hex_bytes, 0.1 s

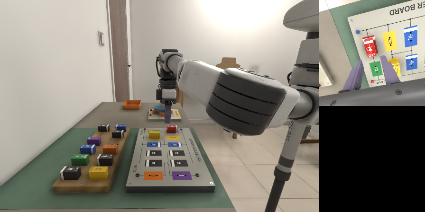R 35 228 588, 0 100 0, 2 0 -100, 37. Base. Camera 307, 0 29 96, 100 -1 0

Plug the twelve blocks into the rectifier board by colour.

6FE7FA7F8800800800AAC800800800
